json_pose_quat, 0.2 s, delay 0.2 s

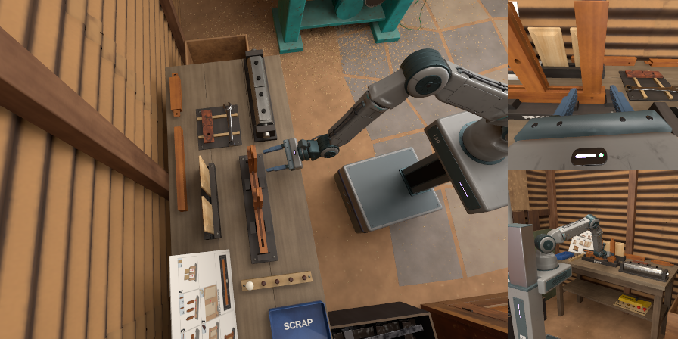R 786 -176 128, 95 -13 -30, -11 -99 9, 62. Base. Camera 923 119 1072, -8 -28 -96, -96 28 0
{"arm": {"position": [0.786, -0.176, 0.128], "rotation": [0.067, 0.806, -0.016, 0.588], "gripper": 0.062}, "base": [0.000, 0.000, 0.000]}

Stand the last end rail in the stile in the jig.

{"arm": {"position": [0.773, -0.188, 0.132], "rotation": [0.128, 0.847, 0.089, 0.508]}}
